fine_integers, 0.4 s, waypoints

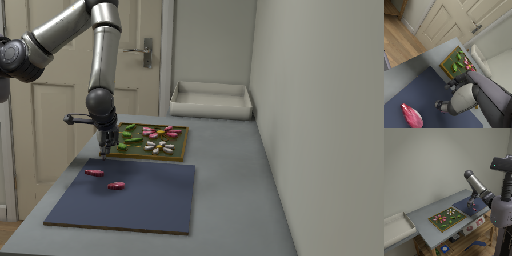R 114 -410 55, 1 0 -100, 94 34 1, 18, tips 13 18 104, 13 61 105, 6 36 62, -8 34 55. Base. Camera -894 -1115 520, 87 38 -30, 42 -91 5
11417,-41008,5466,17952,25650,68,1832,1269,1751,10439,1317,6065,10548,561,3621,6216,-822,3371,5499,0,0,0

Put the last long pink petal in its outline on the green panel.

6034,-41945,4170,18803,25175,-15,1804,1250,1733,10439,1291,5932,10557,561,3650,6178,-820,3371,5509,31,-41,-3
